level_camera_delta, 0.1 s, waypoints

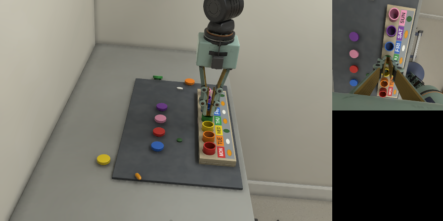R 185 687 1111, 0 100 0, 100 0 -5, 9. Base. Camera 766, 4 54 84, 100 -7 0

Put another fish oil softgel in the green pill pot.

R500503500500498500499 B500500500
